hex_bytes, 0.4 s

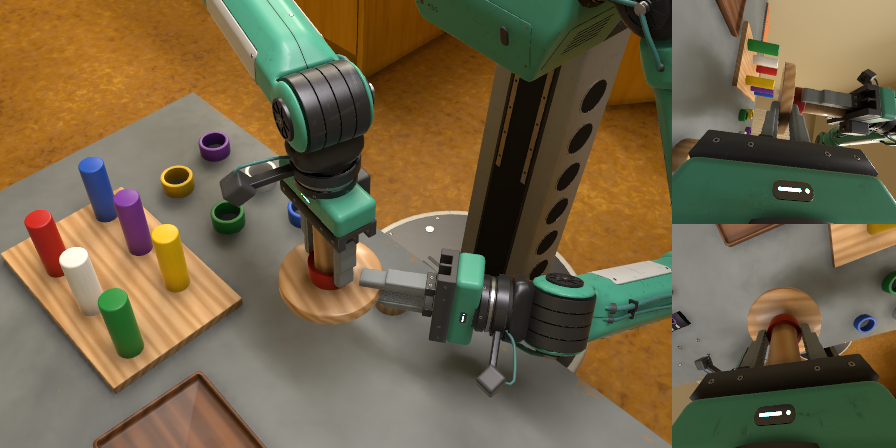R -8 611 521, 2 100 -1, -56 2 83, 49. L 39 647 510, -98 1 20, -1 -100 0, 15. Camera 791, 0 73 68, 100 0 0

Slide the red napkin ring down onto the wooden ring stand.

7FC7F87DE7FD82580074C800800800800800800FFF
